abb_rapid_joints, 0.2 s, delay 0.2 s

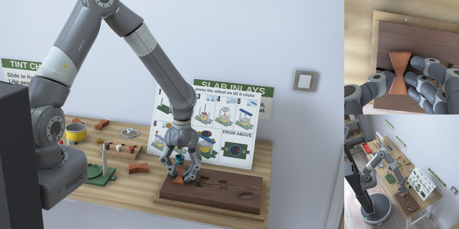R joints -1 37 -37 119 27 41 -1, 460 -245 67, 1 -2 -100, 32 -95 2, 18, tips 0 -26 175, 30 24 178, 0 15 178, -30 24 178. Torso joints 816. Base. Camera -691 -768 833, 82 40 -40, 45 -89 3
MoveAbsJ [-0.5,36.8,-37.1,118.9,26.6,40.7,-1.5], vmax, fine, tool0;
g_MoveTo 18.2;
Set_thumb [0.0,-26.1,175.0];
Set_index [30.3,23.8,178.1];
Set_middle [0.0,15.4,177.9];
Set_ring [-30.3,24.3,177.7];
Set_torso [815.5];
Set_base [0.0,0.0,0.0];

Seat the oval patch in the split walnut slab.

MoveAbsJ [-10.2,31.9,-42.3,120.6,21.5,44.8,3.6], vmax, fine, tool0;
g_MoveTo 40.2;
Set_thumb [0.0,-32.7,176.1];
Set_index [30.3,30.3,178.1];
Set_middle [0.0,30.4,177.9];
Set_ring [-30.3,30.2,177.7];
Set_base [-0.1,0.0,0.0];
